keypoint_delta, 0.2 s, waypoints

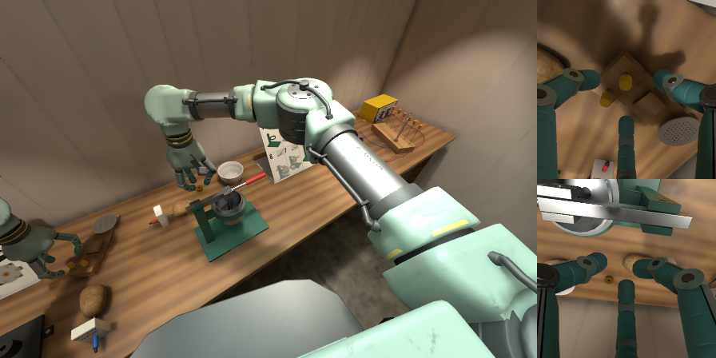R -214 433 410, -2 100 3, -98 -2 -20, 24, tips 0 -30 146, 13 8 146, -13 7 147. L -604 592 245, 0 100 0, -100 0 9, 58, tips 0 37 147, 32 -18 147, -32 -19 147. Base. Head -17 45. Camera 680, 0 71 70, 100 0 0

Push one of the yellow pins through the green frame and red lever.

R492500479488501496496499508t500501500i500500500m501500500 L500499500496500501505500500t500500500i500500500m501500500 B500500500 E501500
